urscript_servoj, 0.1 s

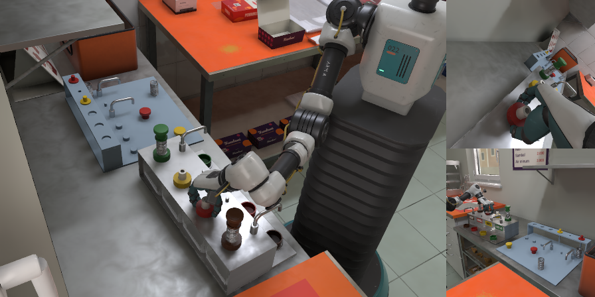R joints 44 -8 57 -43 -105 93, 562 -262 930, 0 1 -100, -12 -99 -1, 43, tips 14 18 124, 24 76 125, 6 76 125, -10 43 57, -22 41 52. Torso joints 395. Base. Camera 1220 152 1834, -65 -37 -67, -55 83 7
servoj([0.7620, -0.1433, 0.9904, -0.7564, -1.8249, 1.6260])
rq_move(140)
set_thumb([0.014, 0.018, 0.124])
set_index([0.024, 0.076, 0.125])
set_middle([0.006, 0.076, 0.125])
set_ring([-0.010, 0.043, 0.057])
set_little([-0.022, 0.041, 0.052])
set_torso([0.395])
set_base([0.000, 0.000, 0.0000])

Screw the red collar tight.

servoj([0.7886, -0.1409, 0.9459, -0.7469, -1.8528, 1.6898])
rq_move(178)
set_thumb([0.015, 0.020, 0.124])
set_index([0.024, 0.074, 0.124])
set_middle([0.006, 0.074, 0.124])
set_ring([-0.010, 0.043, 0.056])
set_base([0.000, 0.000, 0.0002])
